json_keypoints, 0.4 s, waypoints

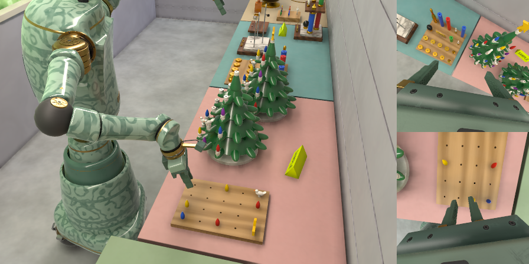R 419 -463 103, 32 1 -95, -1 -100 -1, 26. L 599 278 404, 50 -4 -87, -6 -100 1, 110. Base. Camera 399 -1304 901, 5 81 -59, 100 -6 -1
{"right": {"points": [380.5, -464.0, 216.5, 418.8, -440.1, 102.9, 418.3, -486.2, 102.4]}, "left": {"points": [539.0, 282.9, 507.9, 594.8, 213.5, 404.5, 602.7, 343.2, 403.4]}, "base": [0.0, 0.0, 0.000]}

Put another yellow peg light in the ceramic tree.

{"right": {"points": [367.1, -485.2, 178.4, 408.2, -466.3, 64.9, 401.9, -512.0, 64.4]}, "left": {"points": [539.2, 282.8, 507.8, 595.0, 213.4, 404.4, 602.9, 343.2, 403.3]}, "base": [0.0, 0.1, 0.000]}
